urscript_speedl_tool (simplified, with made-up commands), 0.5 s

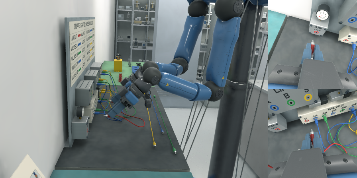R -71 382 1072, -70 71 6, 8 -1 100, 11. L -72 386 912, -70 71 -9, -13 0 99, 11. Base. Camera 529, 1 29 96, 100 -5 0

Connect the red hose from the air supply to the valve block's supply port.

right: speedl(in_tool([0.021, -0.026, 0.090, 0.14, 0.01, -0.13]), a=5)
right: rq_move(255)
left: speedl(in_tool([0.018, 0.017, 0.080, -0.11, 0.00, 0.11]), a=5)
left: rq_move(255)
set_base([0.000, 0.000, 0.000])
